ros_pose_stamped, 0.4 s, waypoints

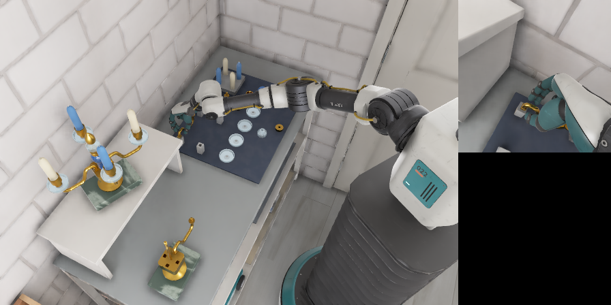R 377 -741 81, 20 15 -97, 55 -83 -1, 22, tips 15 28 125, 24 66 125, 7 66 125, -10 41 66, -22 39 59. Base. Camera 697 174 1272, -29 -50 -82, -86 51 -1
pose: {position: {x: 0.3765, y: -0.7406, z: 0.0815}, orientation: {x: -0.950, y: -0.286, z: -0.118, w: 0.041}}
gripper: {position: 0.0223}
thumb: {thumb_x: 0.0152, thumb_y: 0.0283, thumb_z: 0.1246}
index: {index_x: 0.0236, index_y: 0.0657, index_z: 0.1254}
middle: {middle_x: 0.0067, middle_y: 0.0656, middle_z: 0.1249}
ring: {ring_x: -0.0101, ring_y: 0.0406, ring_z: 0.0655}
little: {little_x: -0.0217, little_y: 0.0393, little_z: 0.0592}
base: {forward: 0.0000, left: 0.0000, turn_left: 0.000}

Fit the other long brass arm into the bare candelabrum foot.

pose: {position: {x: 0.3759, y: -0.7407, z: 0.0789}, orientation: {x: -0.950, y: -0.285, z: -0.118, w: 0.041}}
gripper: {position: 0.0161}
thumb: {thumb_x: 0.0152, thumb_y: 0.0343, thumb_z: 0.1246}
index: {index_x: 0.0236, index_y: 0.0607, index_z: 0.1254}
middle: {middle_x: 0.0067, middle_y: 0.0616, middle_z: 0.1249}
ring: {ring_x: -0.0101, ring_y: 0.0404, ring_z: 0.0658}
little: {little_x: -0.0211, little_y: 0.0391, little_z: 0.0593}
base: {forward: 0.0001, left: 0.0000, turn_left: 0.000}
